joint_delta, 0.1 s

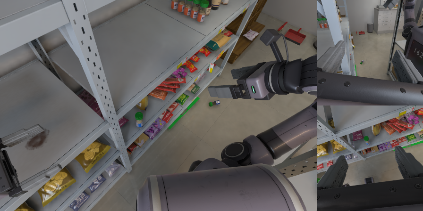R joints 41 125 34 118 -48 99 49, 218 -323 649, 68 -7 -73, -14 -99 -3, 94. L joints 90 45 -60 86 -20 69 -67, 430 103 610, -22 -97 -7, -95 23 -19, 94. Torso joints 257. Camera 163 53 1023, 32 -44 -84, -75 -65 6

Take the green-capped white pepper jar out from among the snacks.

R498500501499499501500500 L579524377500586481437500
